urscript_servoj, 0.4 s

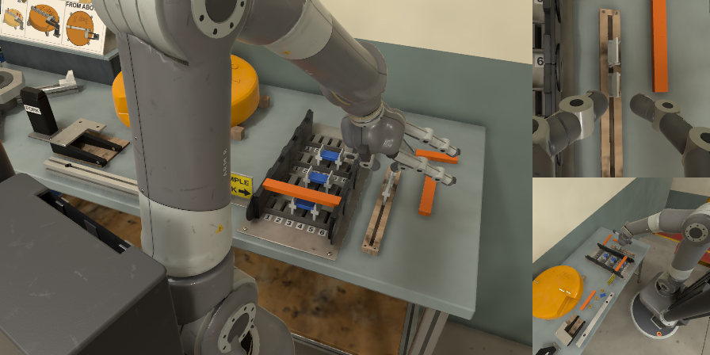R joints 1 -3 0 131 -23 27 82, 551 -38 122, 49 -12 -86, 18 -96 23, 20, tips 0 -25 176, 30 124 157, 0 18 178, -30 124 157. Torso joints 654. Base. Camera -173 -279 672, 62 47 -63, 60 -80 0
servoj([0.0199, -0.0535, 0.0058, 2.2786, -0.4035, 0.4744, 1.4242])
rq_move(222)
set_thumb([0.000, -0.025, 0.176])
set_index([0.030, 0.124, 0.157])
set_middle([0.000, 0.018, 0.178])
set_ring([-0.030, 0.124, 0.157])
set_torso([0.654])
set_base([0.000, 0.000, 0.0000])

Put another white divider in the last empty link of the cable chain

servoj([0.0169, -0.0025, -0.0022, 2.2071, -0.3685, 0.5834, 1.3255])
rq_move(228)
set_thumb([0.000, -0.021, 0.176])
set_index([0.030, 0.125, 0.157])
set_ring([-0.030, 0.125, 0.157])
